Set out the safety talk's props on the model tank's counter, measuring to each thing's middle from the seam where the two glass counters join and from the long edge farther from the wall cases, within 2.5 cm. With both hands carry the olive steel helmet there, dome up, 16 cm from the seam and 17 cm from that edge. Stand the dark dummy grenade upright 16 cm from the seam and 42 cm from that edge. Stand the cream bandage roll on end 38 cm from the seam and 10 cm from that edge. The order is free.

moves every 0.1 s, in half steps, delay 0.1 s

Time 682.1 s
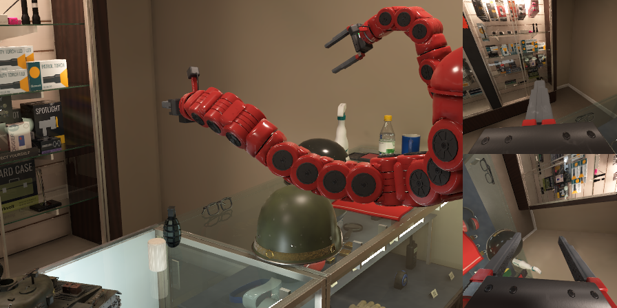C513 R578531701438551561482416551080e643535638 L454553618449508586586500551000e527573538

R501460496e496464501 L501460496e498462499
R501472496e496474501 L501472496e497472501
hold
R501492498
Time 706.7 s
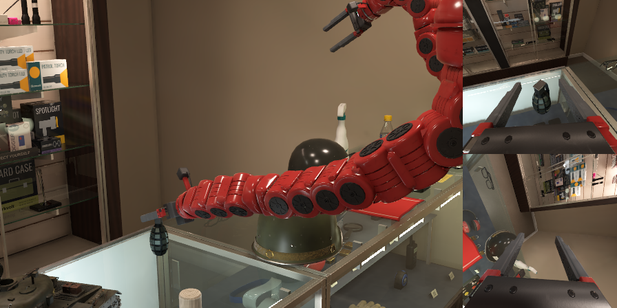C513 R575519699438554557478419554066e640520637 L448626603441537571577501563080e529591525

R482634466489492496494e427608465 L572496444470526521500
R482638466487492496500e421610465 L570502454461526516500
R480642464487492494494e423606459 L568508462457526515500
R482642460487492494500 L566508465456526513500
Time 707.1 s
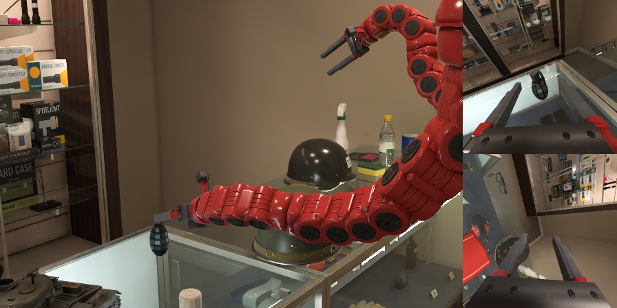C513 R573539694436558551475422557054e630537631 L459625594445538574583517553080e541601522

R485640457490494492494 L570512468454526512500
R490638454490494492500 L573508472453526514500
R491638451490494492494 L573506476453526514500
R492636449490494492500 L575508479453526514500
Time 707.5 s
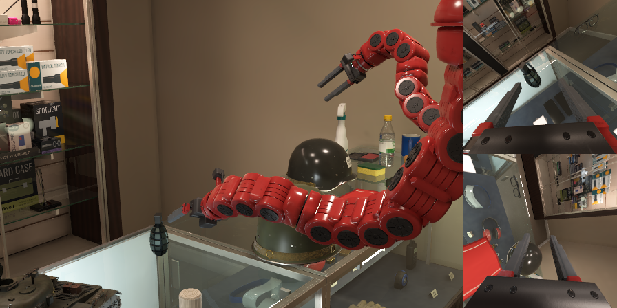C513 R570560689436562545470426560042e620552624 L468627590451551571587533536080e547602523

R492634447489494494494e467578442 L575512479453526514500e519496513
R495632446489494494500e472572440 L574508481454526516500e530500512
R499630441489494494494 L575508483456526517500e532502511
R500630437490492492500 L578504486456526517500
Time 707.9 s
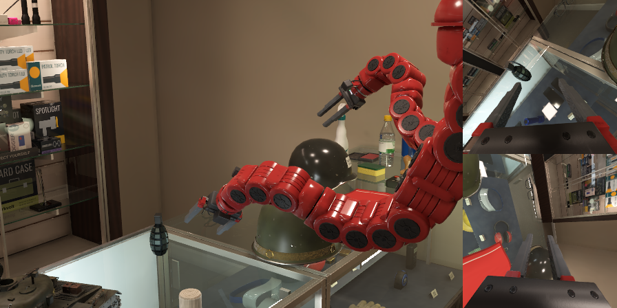C513 R569583681436566538466431563025e614567613 L481629586456565562587547513080e554602524

R503630434490492492495 L577506486456528517500
R503628434488492492500 L578506488456528517500
R506628432488492492494 L578510488458528520500
R506626430487490494500 L578506488458528520500
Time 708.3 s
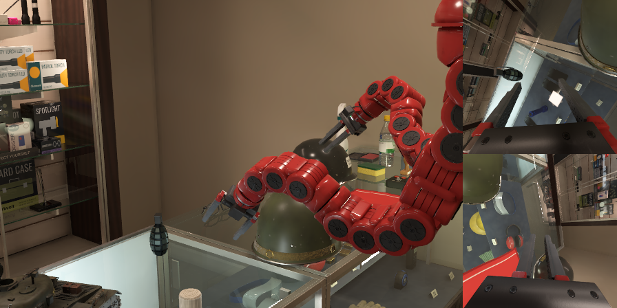C513 R569600672437570533462435565019e613576607 L490630584457573554583555492080e558602526

R508626427487490494495 L578508488458530520500
R508622425485490493500 L577504490459530520500
R508622425485490493494 L575502489459530520500
R509616429487490494500 L575504489461528521500
